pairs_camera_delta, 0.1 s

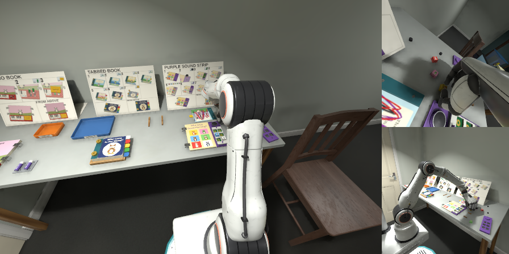R 229 -28 928, 0 71 70, 99 -12 13, 4, tips 25 48 154, 26 83 156, 9 62 102, -14 57 91, -31 56 82. Base. Camera 639, 0 -71 -70

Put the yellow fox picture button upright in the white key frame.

position x=+0 y=+0 z=+0 grip=-4 thumb thumb_x=+0 thumb_y=+5 thumb_z=-1 index index_x=+0 index_y=-4 index_z=-1 middle middle_x=+0 middle_y=+0 middle_z=-5 ring ring_x=+0 ring_y=+0 ring_z=-4 little little_x=+1 little_y=+1 little_z=-4 | base forward=+0 left=+0 turn_left=+0.0
